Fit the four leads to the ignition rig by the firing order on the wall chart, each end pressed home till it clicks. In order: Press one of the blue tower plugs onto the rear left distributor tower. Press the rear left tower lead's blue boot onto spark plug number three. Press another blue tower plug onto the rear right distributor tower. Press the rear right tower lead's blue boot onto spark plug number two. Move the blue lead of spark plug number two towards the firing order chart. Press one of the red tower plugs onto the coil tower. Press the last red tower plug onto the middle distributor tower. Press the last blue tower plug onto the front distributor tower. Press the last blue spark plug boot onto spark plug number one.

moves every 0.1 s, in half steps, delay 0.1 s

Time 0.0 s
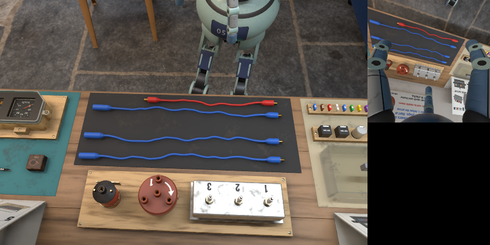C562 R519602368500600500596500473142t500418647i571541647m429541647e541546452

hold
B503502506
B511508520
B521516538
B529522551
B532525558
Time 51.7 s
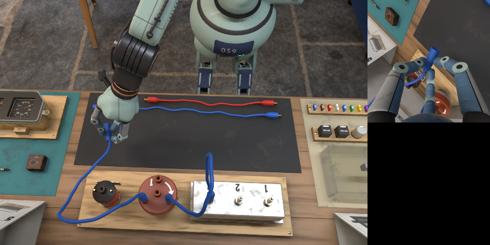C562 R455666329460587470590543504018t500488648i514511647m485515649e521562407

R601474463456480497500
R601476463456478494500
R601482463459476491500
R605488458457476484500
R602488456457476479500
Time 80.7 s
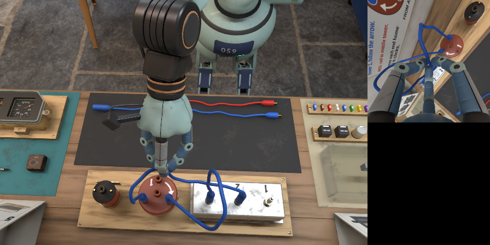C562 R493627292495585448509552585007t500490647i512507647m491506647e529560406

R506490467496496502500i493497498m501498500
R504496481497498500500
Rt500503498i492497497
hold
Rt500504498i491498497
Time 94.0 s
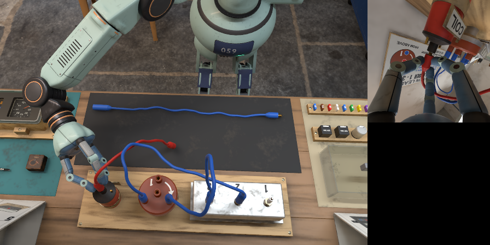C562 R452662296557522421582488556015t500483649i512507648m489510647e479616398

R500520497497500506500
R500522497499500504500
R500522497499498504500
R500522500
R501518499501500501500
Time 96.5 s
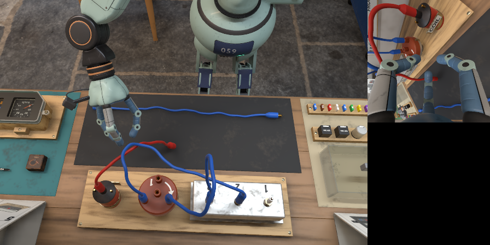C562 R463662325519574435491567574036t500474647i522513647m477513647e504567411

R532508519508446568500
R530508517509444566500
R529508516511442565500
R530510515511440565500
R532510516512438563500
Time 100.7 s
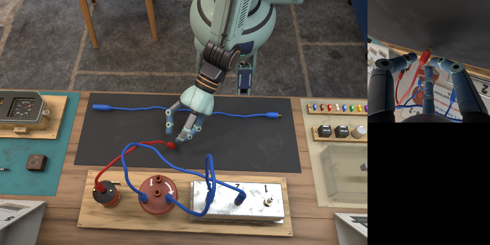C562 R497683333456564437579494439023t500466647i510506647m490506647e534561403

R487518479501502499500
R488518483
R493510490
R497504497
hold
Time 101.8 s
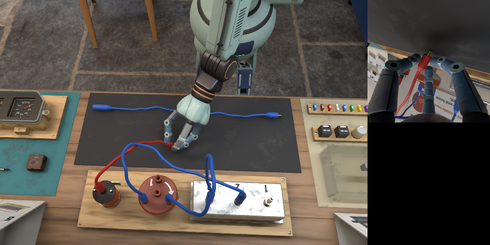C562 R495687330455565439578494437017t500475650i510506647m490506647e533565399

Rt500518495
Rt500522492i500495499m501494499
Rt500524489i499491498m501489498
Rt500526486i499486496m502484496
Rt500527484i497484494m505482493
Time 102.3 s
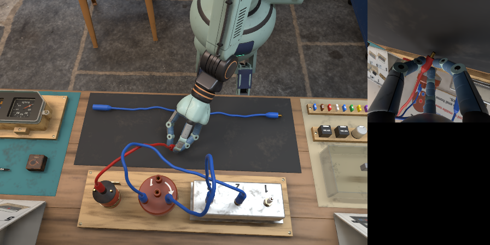C562 R495687330455565439578494437015t500485650i510512648m489512648e533565399

Ri496483493m508481492
hold
R500496500
R500476500497496503500
R499452499493492504500
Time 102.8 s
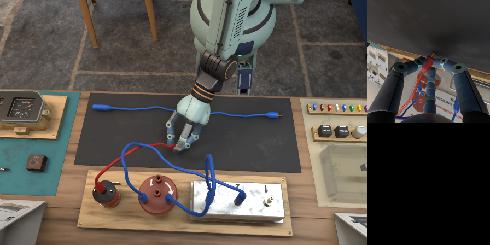C562 R495686330455565439578494437015t500486649i511512647m490512648e533564400

R496426496482482511500
R493408490472470518500
R489416476465462522500
R485438461464460524500
R479460434464462521500
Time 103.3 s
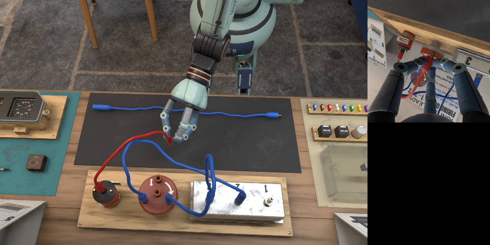C562 R493666326463546419590495456014t500486649i511512647m490512648e532557409

R476476417468466519500
R478490422481478512500
R482498434
R485500442
R488500445
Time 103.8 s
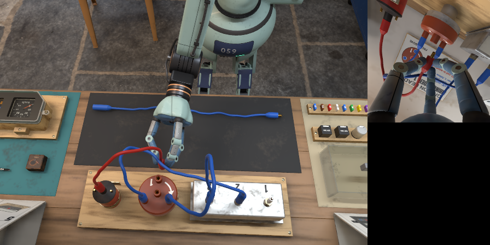C562 R488660306480523405598500480014t500486649i511512647m490513648e522568399

R490502458
R493500469
R493500475
R494500478
R495500485
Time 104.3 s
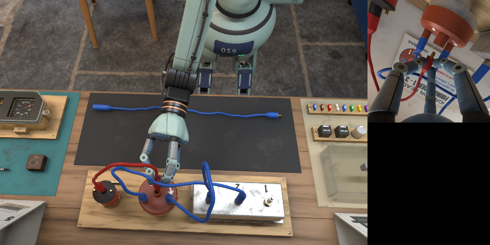C562 R486660296480523405598500480014t500486649i511512647m490513648e521571396

hold
hold
hold
hold
hold
R500504500
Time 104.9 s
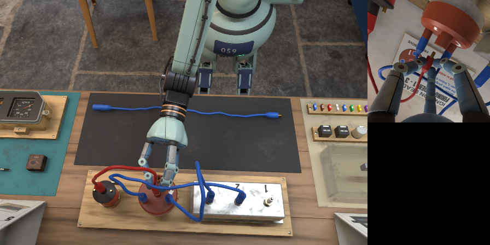C562 R486660294480523405598500479014t500487649i511512647m490513648e521571396

R499508501499500499500
R497510503498500496500
R497510503
R499510501
R500512500
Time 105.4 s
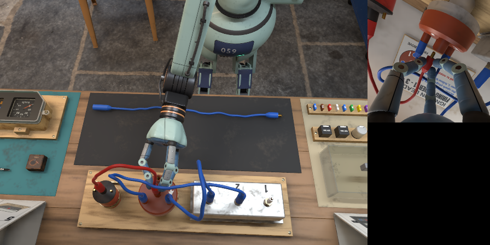C562 R486662295480523405598498479014t500487649i511512647m490513648e521573395

R499512499501500501500
R500512500
R500510500503498503500
R499512499507498507500
R499514499509498508500
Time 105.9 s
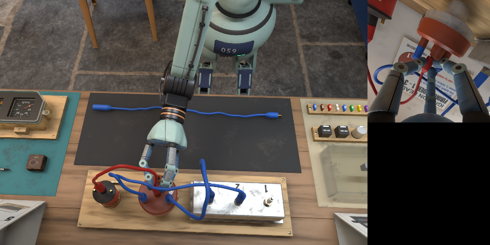C562 R486664295481524405598500480014t500487649i510512647m490513648e520574394

R500516497509498505500
R499518499510498504500
R499520499510498504500
R499524499510498504500
R499522499509498503500
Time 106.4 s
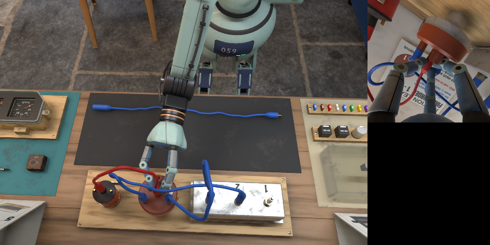C562 R486667295481529406598507482014t500487649i509513647m489513648e520574394

R499518499507500501500
R499512499
R500508497
hold
R500508497503500500500
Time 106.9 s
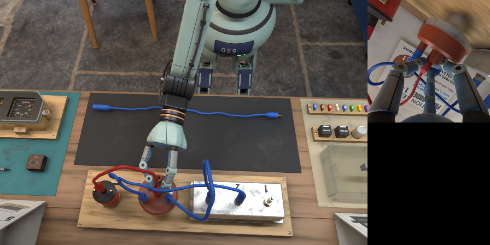C562 R486667295481530407598509483014t500487649i508513647m488512648e520573394

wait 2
R500506497t500503499i501497500m501497499
R503504500t500501500i500501500m501500500
R509496517t500498500i502501500m498501500
R518486539t500497499i504502500m496501500
R538476565504502496500t500489498i510504500m491503499
R554474583507504487500t500488498i511502500m491502499
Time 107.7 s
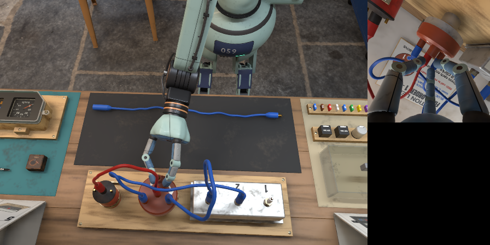C562 R488665301481532407598509483020t500483648i511514647m486514648e522570397

R569478584512510473500t500492499i509499500m493500499
R579488577518516460500t500498499
R589494572522522450500m499499500
R591500569524526445500i501499500m500499500
R593506565525528444500i501499500
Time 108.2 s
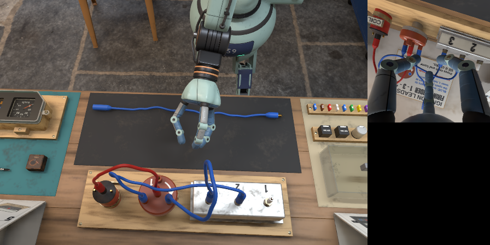C562 R509661323482551416593480468036t500474646i521514647m478514647e534554414

R593512559528530444500
R595516553529534442500
R595518551531536444500
R596522549537526455500
R596526543543514466500
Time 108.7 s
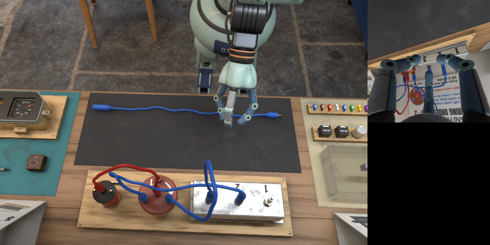C562 R534666339492578438560454435036t500474646i522513647m478513647e544546429

R593530538546518466500
R589530534545532463500
R580532528545540463500
R572536523547544464500
R566542518548546469500
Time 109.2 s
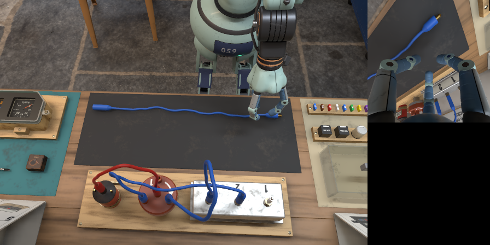C562 R556675350508596473526472408036t500474646i522513647m478513647e547547426

R554546512549542474500
R537546507538530483500
R521540501522518491500
R508524500510508495500
R503508500
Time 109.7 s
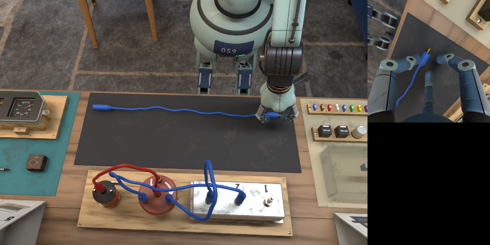C562 R567686354520598501496502400036t500474646i522513647m478513647e549556409

hold
hold
Rt500492500i493496501m507496501
hold
Ri493496501m508495500
Ri492495499m508495499
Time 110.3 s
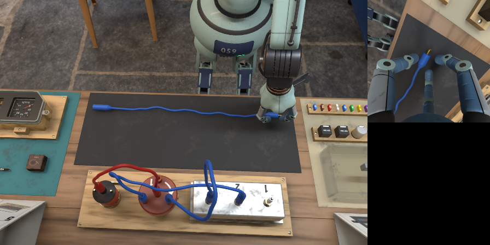C562 R567686354520598502495503400033t500468646i518511648m482511648e549557408

hold
hold
hold
hold
hold
R500502500501502501500
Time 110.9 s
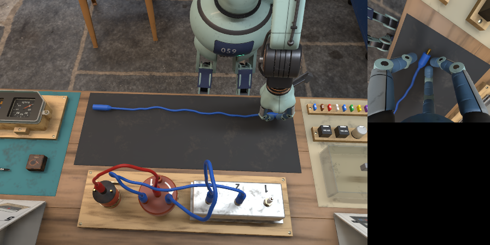C562 R567686354520598502495503400022t500466646i510506647m490506647e549557408

R499504499501504501500
R500514497
R500524500
R500522500
R500516500
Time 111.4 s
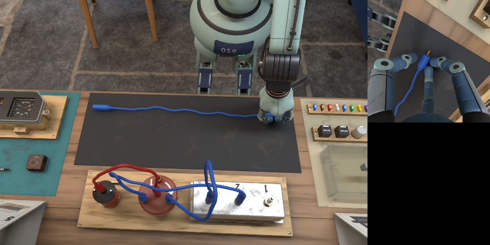C562 R567690354520598502494504400022t500466646i510506647m490506647e549558406

R500508500
Rm499501500
Rm497501501
Rm496502502
Rm495502503
R501502501m494502504
Rm493503504
R501502501
Rm492503504
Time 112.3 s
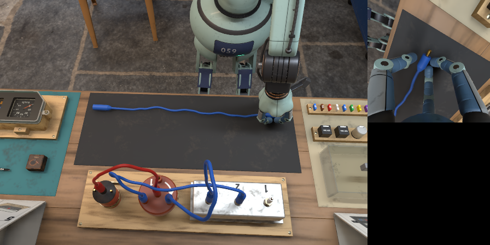C562 R567691354520598502494503400022t500466646i510506647m490506647e549559405

Rm491503504
hold
hold
R500502500
R500500500m491503503
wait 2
Rm493503502
Rm495503501
Rt500510500m497502500
Rt500508504m501500500
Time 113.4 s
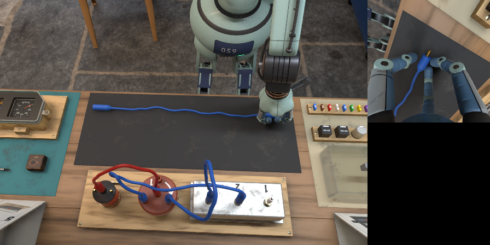C562 R567690354520598502494503400024t500466646i510506647m488506647e549559405

Rt500508503m504499500
Rt500511501m506498500
Rt500514499m507498500
Rt500514499
Rt500517497m504495498
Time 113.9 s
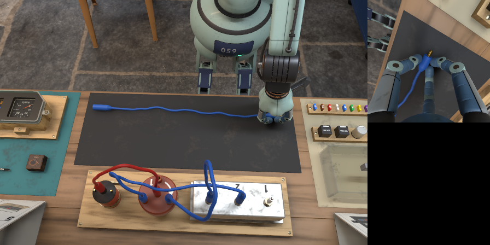C562 R567690354520598502494504400015t500478651i510507647m491508648e549559405

Rt500522492i499498499m502493496
Rt500528486i499497498m497492497
Rt500528486i499494498m493490498
Rt500527485i499490498m494489497
Rt500527484i500485498m497487496
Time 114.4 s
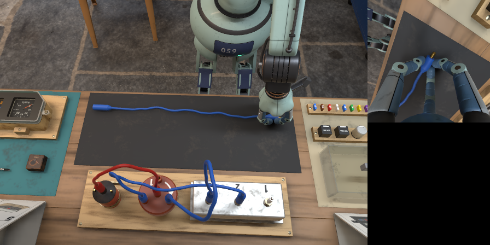C562 R567690354520598503494504400014t500484650i509511647m490511647e549559405

hold
R498498496499500501500t500510496i502492500m502492500
R497480486489494503500t500516493i503487499m502487500
R493458475476484508500t500523489i502486498m501485500
R483434462461472515500t500525486i501486497m502484498
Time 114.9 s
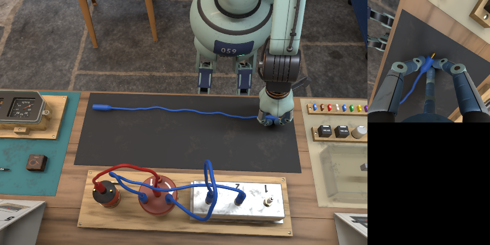C562 R567689352519598499495500400015t500483650i509511647m489511648e549558406

R470420453450462522500t500527485i499485496m505482495
R456420451447456527500t500527484i498484495m505482493
R443430452449456531500
R431440454450462533500
R421448459450470533500
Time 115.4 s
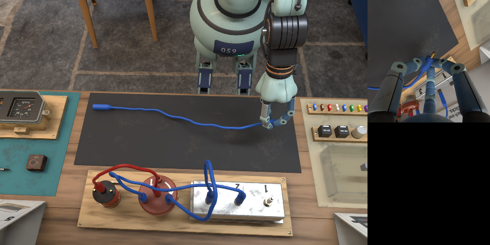C562 R557669339507592461533461414014t500484649i509510647m490511649e547548424

R409454459452476534500
R398462460454480534500
R388470461458474542500
R384476463461464551500
R384484463464460556500
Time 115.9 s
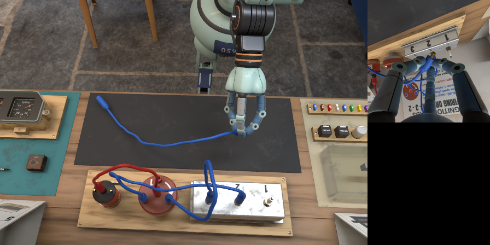C562 R533656326496567426568447448014t500484649i509510647m490511649e543547428

R383492462465460555500
R383500459465462552500
R381508457465462549500
R385520453463460548500
R395528448465462541500
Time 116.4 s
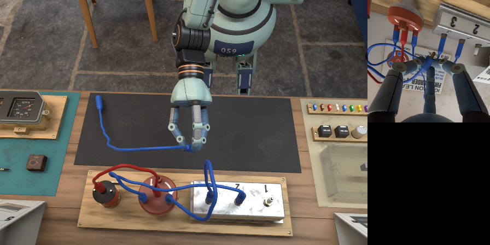C562 R502654314502537407598479494013t500484649i509510647m490511649e527557412

R428532454477478525500
R459530465
R484518479497500503500
hold
hold
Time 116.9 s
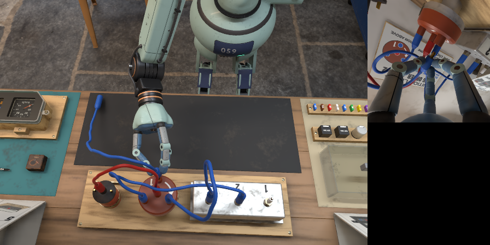C562 R486660303514522403599500515013t500485649i509510647m490511649e510573400

R500500500
hold
hold
hold
hold
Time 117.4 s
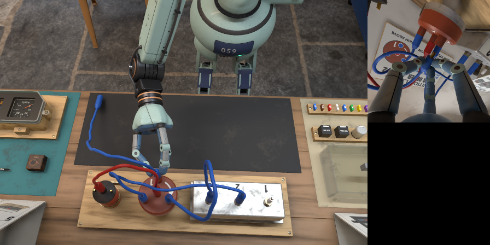C562 R486660303514522403599500514013t500485649i509510647m490511648e510573400

hold
hold
hold
R500502500499500501500
R499506501493500504500
R499510501487500505500
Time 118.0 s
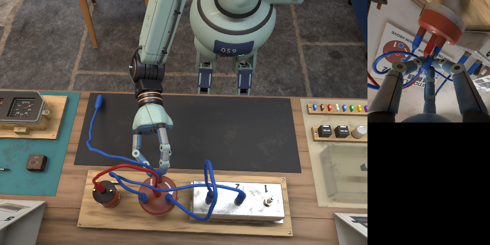C562 R486660303514521403599501514013t500485649i509510647m490511648e509573400

R499510501486500506500
R499510501489500506500
R499510501
R500512500
R500512500499500501500
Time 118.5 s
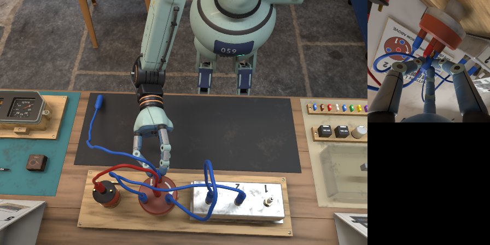C562 R485663304513513402599506514013t500485649i509510647m490511648e507578397

R500512500
R500512500499500504500
R500512500500498508500
R500516500499498510500
R499516499500500508500
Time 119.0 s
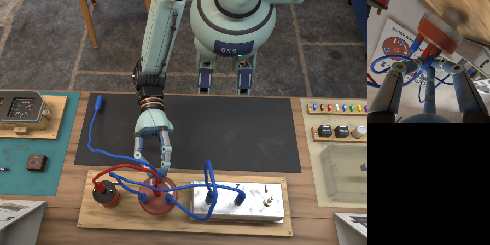C562 R485665304513512402598511515013t500485648i508511647m490511648e506580395

R499516499502500507500
R500518500500500506500
R500522500502500504500
R501524499503498506500
hold
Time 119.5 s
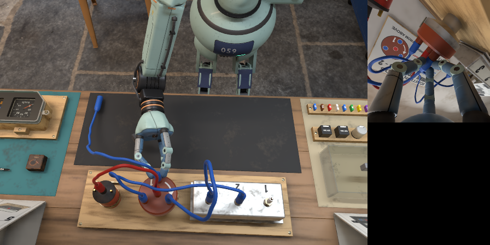C562 R485667304513511401597517515013t500485648i506512646m488510649e505582394

R501512499
R500506497
R500506497503500500500
hold
hold
